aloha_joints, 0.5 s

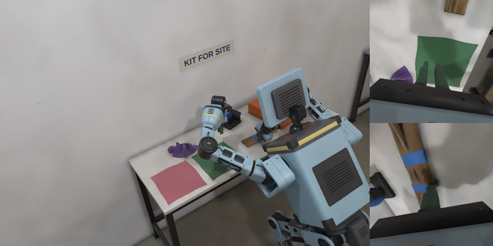R joints 150 10 -93 120 -97 89 20, 437 19 28, 47 0 -88, -88 -1 -47, 0. L joints 154 42 -89 92 -69 109 -42, 531 241 147, -1 1 -100, -99 10 1, 16. Torso joints 217. Base. Camera -668 1016 1213, 75 -34 -56, -49 -86 -13
[2.693, 0.737, -1.545, 1.607, -1.213, 1.896, -0.741, 0.15, 2.624, 0.169, -1.628, 2.099, -1.695, 1.557, 0.353, 0.00, 0.217, 0.000, 0.000, 0.000]

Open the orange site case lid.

[2.693, 0.737, -1.545, 1.607, -1.213, 1.896, -0.741, 0.15, 2.647, 0.240, -1.483, 1.900, -1.409, 1.640, 0.089, 0.14, 0.217, 0.000, 0.000, 0.000]
